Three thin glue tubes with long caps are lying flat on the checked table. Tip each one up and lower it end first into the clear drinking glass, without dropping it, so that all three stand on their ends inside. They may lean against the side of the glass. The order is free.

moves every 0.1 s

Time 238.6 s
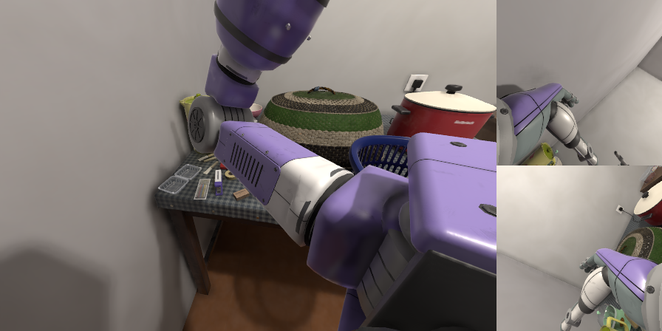C535 R508467366437493577576513564096t515488623i521606624m504606625r487607622e487534325 L441473293564484575575531442096t515512623i521394624m504394625r487393622e406554211

hold
Rm500498500
Ri498500500m500481499r500489501
Ri496500500m500456485r500458494
Ri495500500m502445462r502437467
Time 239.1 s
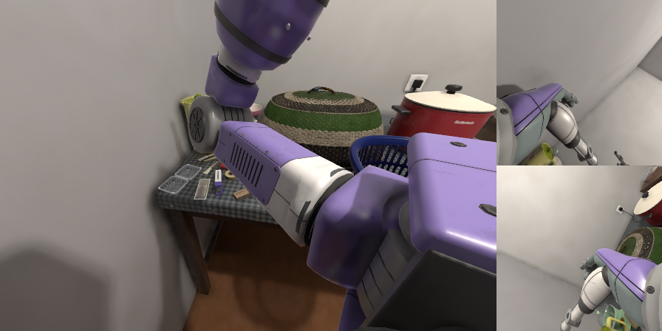C535 R508467366437493577576513564085t515488623i518605624m504571617r487575620e487534325 L441473293564484575575531442096t515512623i521394624m504394625r487393622e406554211

R500500500m502460457r503451448
Ri498500500m502484470r502479458
Rr501497480
Rm500499494r500499493
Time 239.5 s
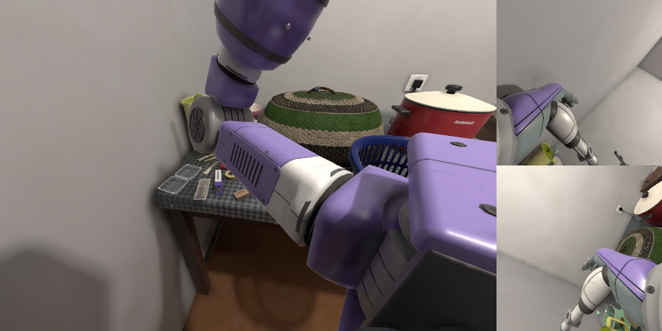C535 R508467366437493577576513564072t515488623i515605624m506544578r490540570e487534325 L441473293564484575575531442096t515512623i521394624m504394625r487393622e406554211

Rm500500495r500500495
hold
R501497500502501498500
R503492500504502495500e509502507
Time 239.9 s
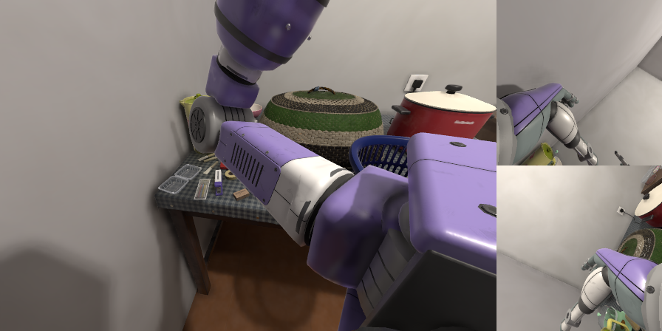C535 R508466366437493578577510563072t515488623i515606624m506544574r490540566e487534325 L441473293564484575575531442096t515512623i521394624m504394625r487393622e406554211

R504488501507503491500e517502511
R505484501509504487500e522503514
R504481500511505484500e528504516
R503480500512506481500e533505517
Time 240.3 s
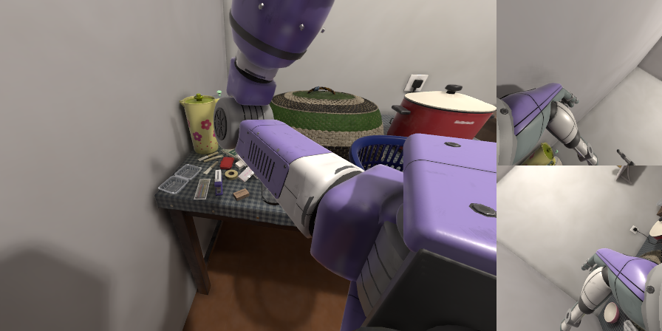C535 R510459367442495581581485557072t515488623i515606624m506544574r490540566e496536331 L441473293564484575575531442096t515512623i521394624m504394625r487393622e406554211

R500479501513506477500e539506518
R496482503513506474500e545506517
R493486504512506472500e550505515
R490491507510505470500e553504512
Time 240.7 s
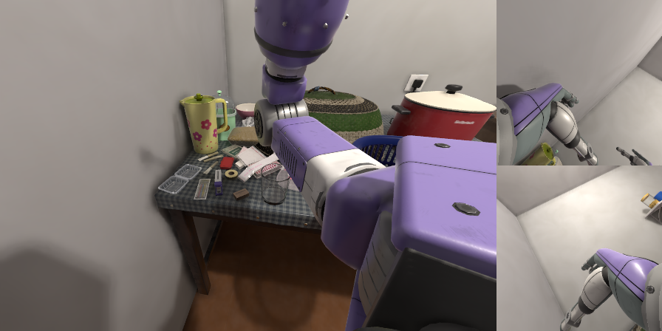C535 R509452368449503586571444543072t515488623i515606624m506544574r490540566e515537338 L441473293564484575575531442096t515512623i521394624m504394625r487393622e406554211

R485500513507504469500e557502508
R479515520503500470500e559503503
R474533526496495473500e558507499
R473550530489491477500e558505494
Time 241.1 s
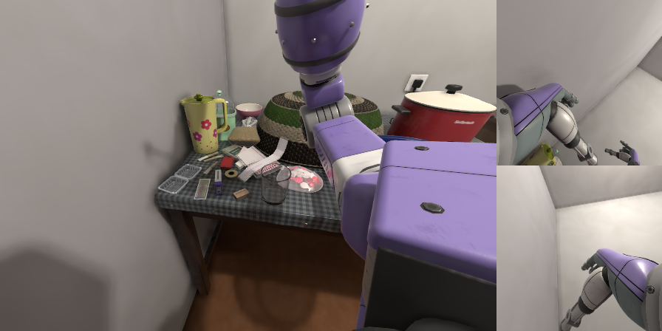C535 R499462378453524585541420545072t515488623i515606624m506544574r490540566e539538339 L441473293564484575575531442096t515512623i521394624m504394625r487393622e406554211

R476563530483489481500e555502490
R483568526479490484500e551496487
R491565519478493487500e544490486
R498560514478495490500e539487484
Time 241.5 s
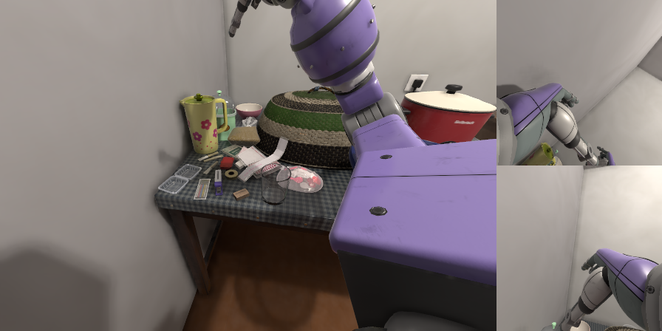C535 R493491387453558567516431571072t515488623i515606624m506544574r490540566e561537334 L441473293564484575575531442096t515512623i521394624m504394625r487393622e406554211

R503553510480497492500e532486485
R506542506483499494500e524487488
R506533503487500496500e517489490
R505523501490500498500
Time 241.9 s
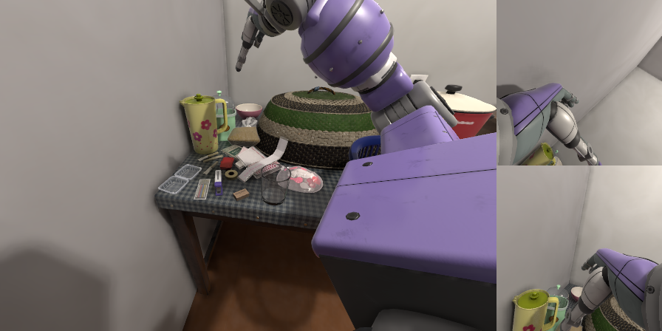C535 R495509389457574551511448585072t515488623i515606624m506544574r490540566e573532329 L441473293564484575575531442096t515512623i521394624m504394625r487393622e406554211

R504513500494500499500
R502505500497500499500
hold
hold
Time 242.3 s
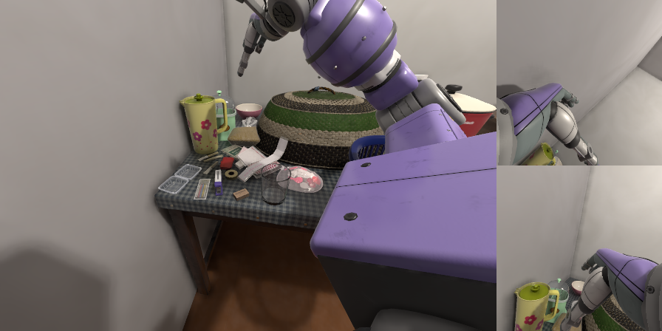C535 R496512389457577548510452587072t515488623i515606624m506544574r490540566e574531328 L441473293564484575575531442096t515512623i521394624m504394625r487393622e406554211

hold
hold
R499502501
R496509505497498499500
R492519509493496499500
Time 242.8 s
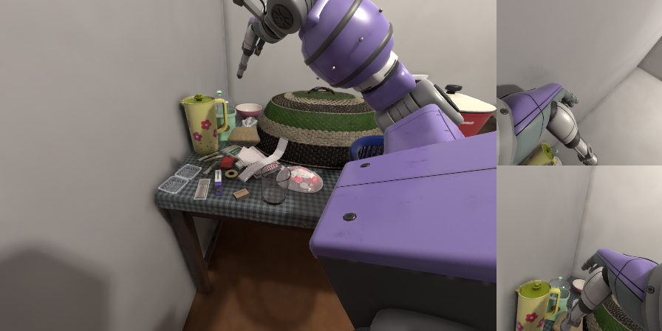C535 R495514390457579545508454589072t515488623i515606624m506544574r490540566e574531328 L441473293564484575575531442096t515512623i521394624m504394625r487393622e406554211

R488529512490494499500
R485537514488492499500
R481545516486490499500e492507505
R479549517485489500500e490506506 Le500500499
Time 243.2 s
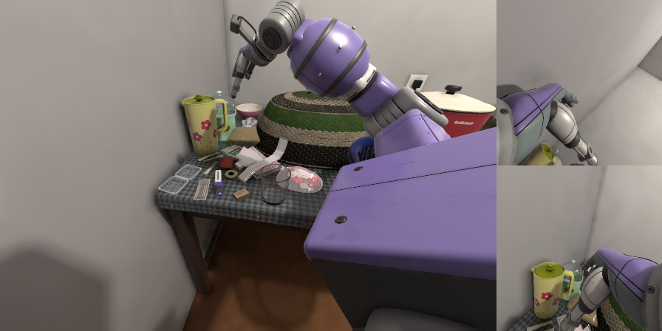C535 R488532396454586523496472596072t515488623i515606624m506544574r490540566e571534330 L441473293564484575575531442096t515512623i521394624m504394625r487393622e406554211

R480550516485490501500e489505506 Le500500501
R481548515486491503500e488507507
R483546515487492504500e488505507
R485543515489494504500e487503506 Le500499499
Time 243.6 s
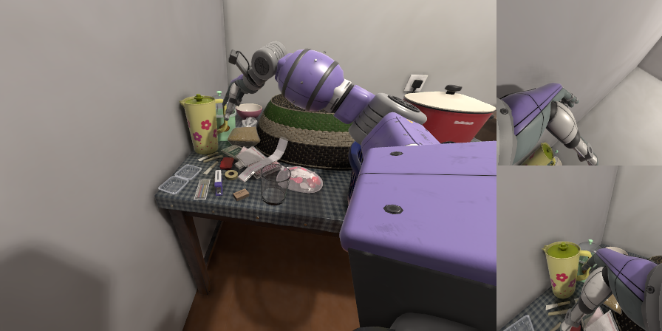C535 R479553401449586498483492598072t515488623i515606624m506544574r490540566e565537333 L441473293564484575575531442096t515512623i521394624m504394625r487393622e406554211

R489535515492497504500e489502506
R493530515494498504500e489501506
R496523514496499503500e491500504
R498518512498501502500e493500503
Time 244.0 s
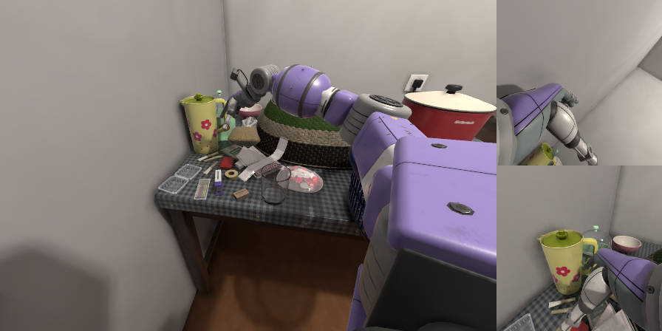C535 R477564407445583490481499598072t515488623i515606624m506544574r490540566e561537335 L441473293564484575575531442096t515512623i521394624m504394625r487393622e406554211

R499512509499501502500e495500502
R500506505
R501503502
hold
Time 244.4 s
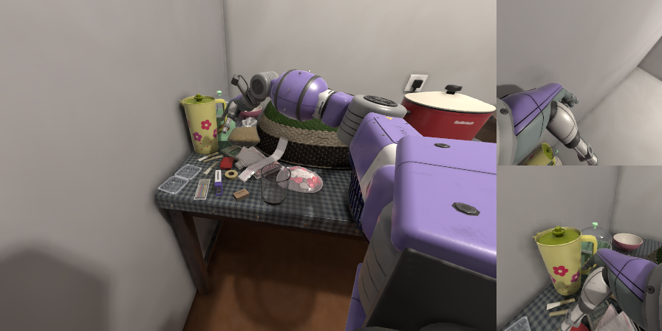C535 R476567409443582490482500598072t515488623i515606624m506544574r490540566e559537335 L441473293564484575575531442096t515512623i521394624m504394625r487393622e406554211

hold
hold
R496502494503499493500t500505501i500495501
R492505488506498486500t500511502i500490502
R489506485508497483500t500512501i500488501
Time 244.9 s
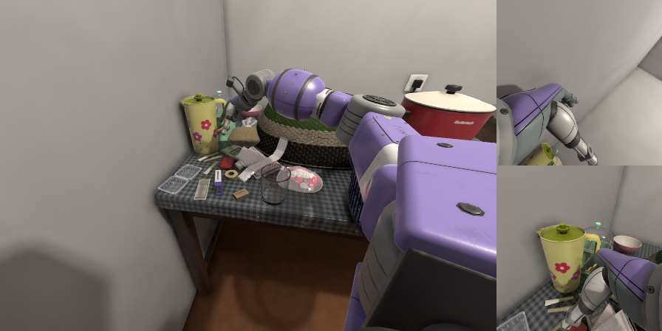C535 R475568407452587493480497598063t515493624i515600625m506544574r490540566e558537335 L441473293564484575575531442096t515512623i521394624m504394625r487393622e406554211

R489506486508497483500t500512500i500487500
R490507488508497484500t500510500i500489500
R490508488508497483500t500511500i500488500
R489509489509497483500t500512500i500488500
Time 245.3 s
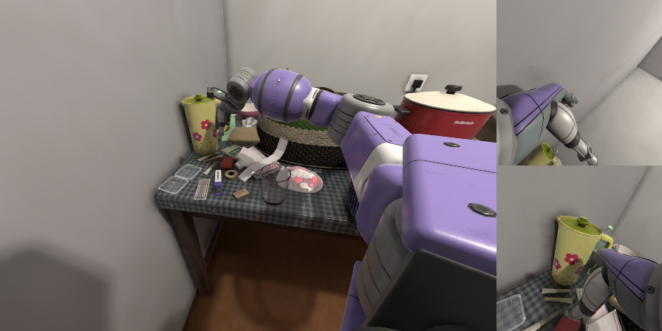C535 R472572402475597502474491596041t515508625i515584626m506544574r490540566e554537337 L441473293564484575575531442096t515512623i521394624m504394625r487393622e406554211

R489509491509497484500t500510500i500488500
R490510492508498484500t500509500i500488500
R490511493508498483500t500509500i500488500e480498504
R489512494508497483500t500509500i500489500
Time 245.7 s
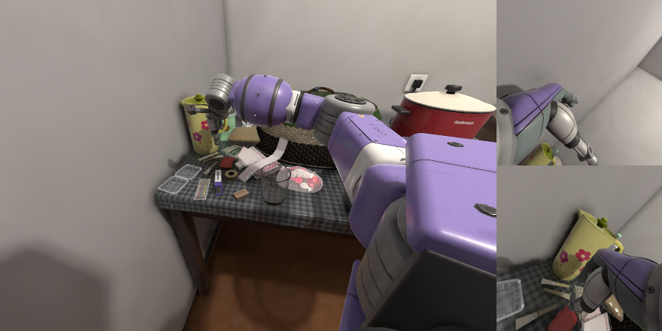C535 R468576399499599514468486594021t515520625i516568626m506544574r490540566e546537339 L441473293564484575575531442096t515512623i521394624m504394625r487393622e406554211

R489512496508497483500t500511500i500494500
R489513497508497484500t500503499i500495499
R489514498508497484500t501513496i502486495m500500498r500501498
R489515499508497483500t500504500i499500500m500500501r500501500
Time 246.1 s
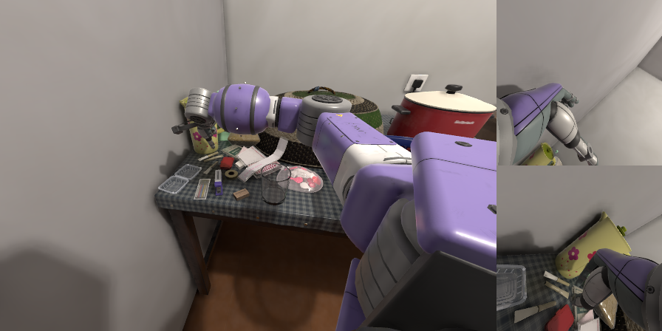C535 R464581398522594526460484590006t515530623i516558624m506544573r490540566e536538340 L441473293564484575575531442096t515512623i521394624m504394625r487393622e406554211

R489516500508497483500t500507499i500495499m500499500r500500499
R488516501509497483500t501513496i502489496m500500497r500500498
R488516501509497483500t500499500i500502500m500500501r500499501
R489517501508498484500t499494502i498510503m500500502
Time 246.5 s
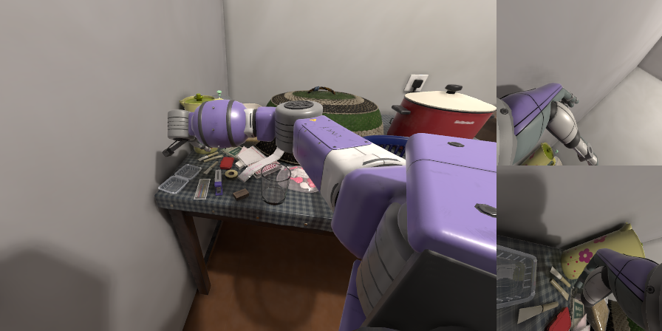C535 R460587399544581539452484586000t516539622i517552623m506544572r490540564e524541339 L441473293564484575575531442096t515512623i521394624m504394625r487393622e406554211

R490516502508498485500i498510503m500500502r500500502
R491514501508497485500e475505494
R492512501507497487500
R495507501504499493500
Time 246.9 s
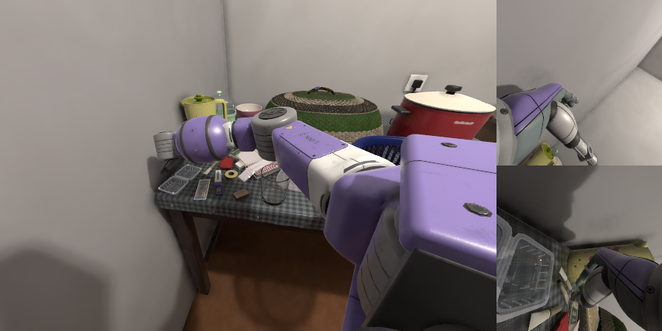C535 R457593400558565549446486583005t515532624i515561625m506544574r490540566e513544337 L441473293564484575575531442096t515512623i521394624m504394625r487393622e406554211

R498504500501500498500
R500500500
hold
R500500500500500500500
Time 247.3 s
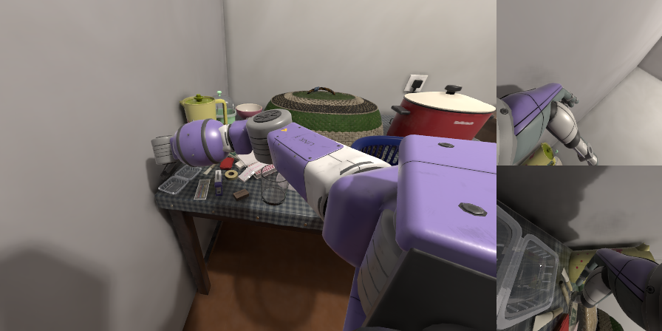C535 R456594400559564550446486583005t515532624i515561625m506544574r490540566e511545336 L441473293564484575575531442096t515512623i521394624m504394625r487393622e406554211

R498505501501500498500
R496511502502500497500
R496515501
R499515500
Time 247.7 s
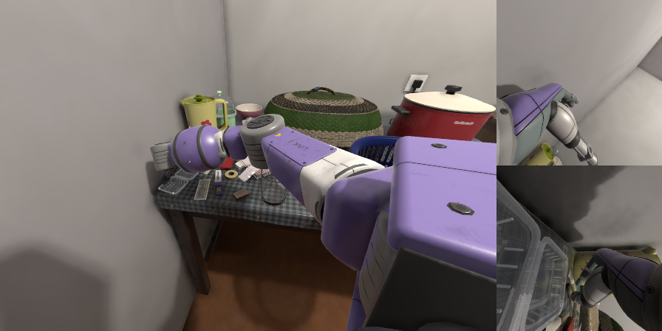C535 R455599400561561551445486583005t515532624i515561625m506544574r490540566e508547335 L441473293564484575575531442096t515512623i521394624m504394625r487393622e406554211

R500511500
R500508500
R500505500
hold
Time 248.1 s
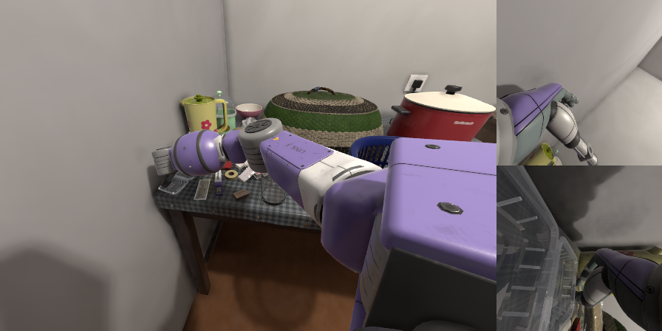C535 R455602400561561551445486583005t514532624i515561625m506544574r490540566e507549335 L441473293564484575575531442096t515512623i521394624m504394625r487393622e406554211

hold
R500500501t501502500i501497500
R500500501500500499500t501505500i501495500
R500500500499500499500
R499500500498500498500t500504500i500495500
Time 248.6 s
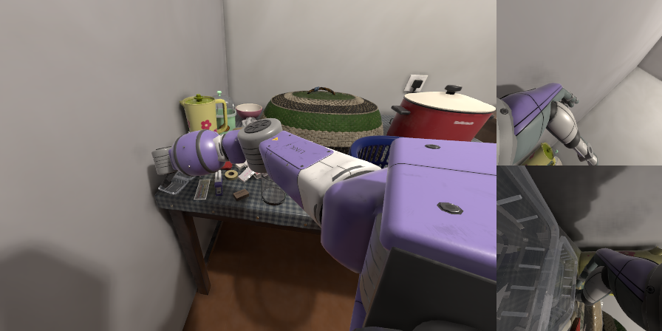C535 R455602400562561550445488583000t515536624i516557626m506544574r490540566e507549334 L441473293564484575575531442096t515512623i521394624m504394625r487393622e406554211

R499500501497500498500t500504500i500498500
R499502501496500497500t500503499i500496498m500500499r500500499
R500502501496500497500t501503498i501496498m500500497r500500497
R500503500497500498500t501505498i501494498
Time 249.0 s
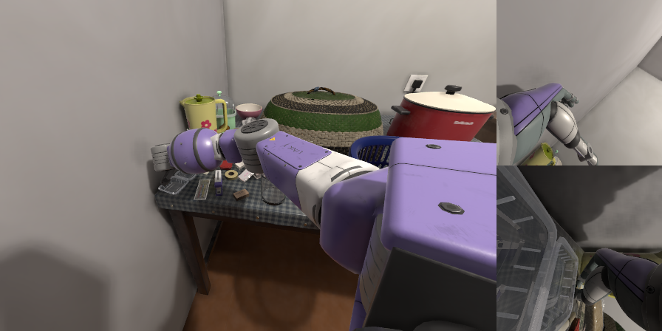C535 R455602401564561547445494583000t514537624i516556625m506544572r490540564e505549334 L441473293564484575575531442096t515512623i521394624m504394625r487393622e406554211

R500502500m500500497r500500497
Rm500500497r500501497
hold
hold
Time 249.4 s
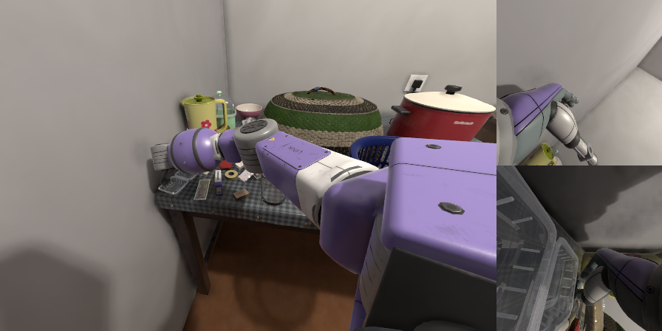C535 R455602401564561546445495583000t514537624i516556626m506544569r490541561e505549334 L441473293564484575575531442096t515512623i521394624m504394625r487393622e406554211

R500498500t502506499i501493498m500500498r500500499
R500495500r500500498
R500491500i501493498m500500498
R501488500t501507498
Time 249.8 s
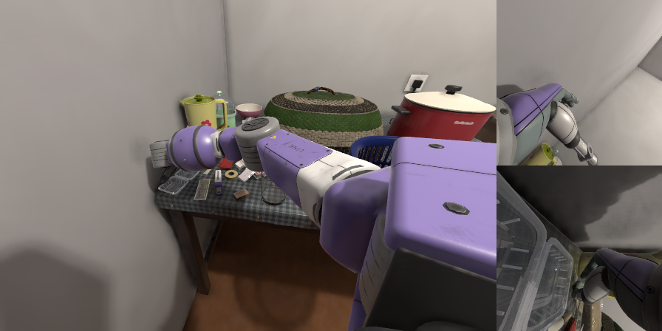C535 R455599401564561546445495583000t515537624i516555626m506544567r490541559e506548334 L441473293564484575575531442096t515512623i521394624m504394625r487393622e406554211

R501492500
hold
hold
hold
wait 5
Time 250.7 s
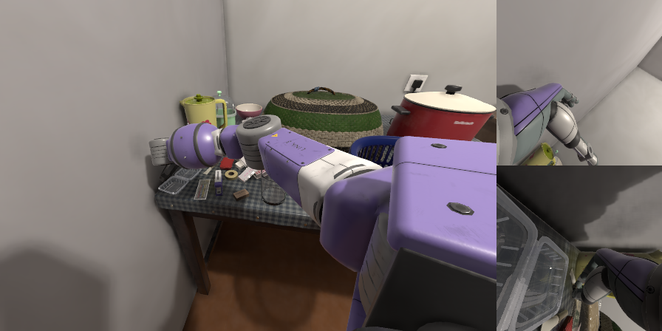C535 R455598401564561546445495583000t515537624i516555626m506544567r490541559e506547334 L441473293564484575575531442096t515512623i521394624m504394625r487393622e406554211

R501492499497498501500
R504483497494496503500
R510475494491495504500
R515472490489493505500
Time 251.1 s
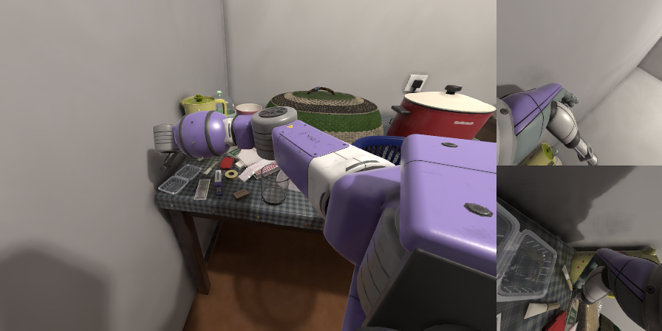C535 R458590398558568544440500580000t515537624i516555626m506544567r490541559e513543337 L441473293564484575575531442096t515512623i521394624m504394625r487393622e406554211

R519469487487492506500
R523469484485491506500
R525470482485491506500
R525471482485491507500
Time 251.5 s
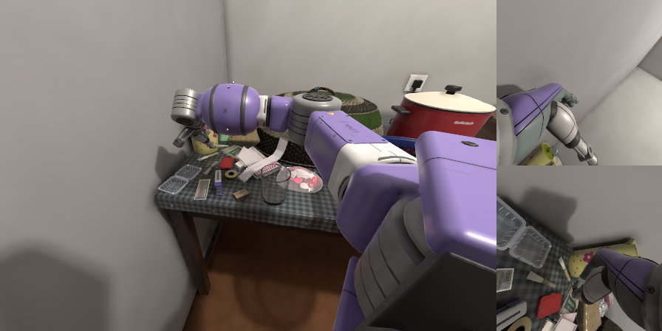C535 R465580392548580537430508571000t515537624i516555626m506544567r490541559e532537340 L441473293564484575575531442096t515512623i521394624m504394625r487393622e406554211

R525471483484491507500
R525471483484490506500
R524473483485490506500
R525475483485491506500
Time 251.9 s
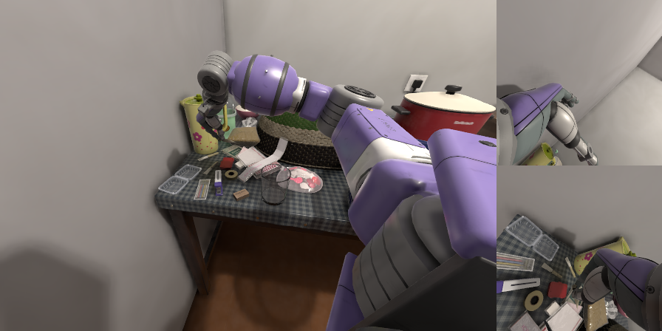C535 R477566383533592523418515556000t515537624i516555626m506544567r490541559e549533338 L441473293564484575575531442096t515512623i521394624m504394625r487393622e406554211

R525478483484491506500
R525482482484491506500
R526485482484491507500
R526488482484491507500
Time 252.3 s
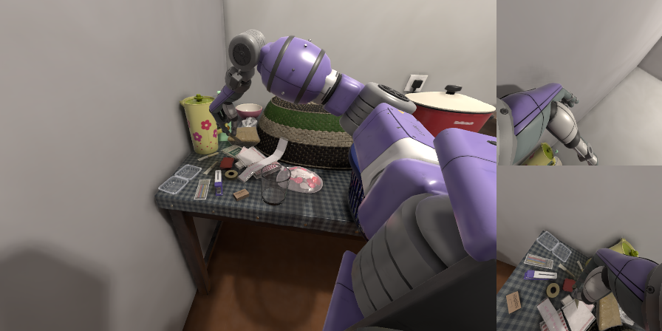C535 R487559375521598505410517540000t515537624i516555626m506544567r490541559e560532335 L441473293564484575575531442096t515512623i521394624m504394625r487393622e406554211

R527492481484491506500
R527495481484490506500
R527498482484490507500
R527499482484491507500
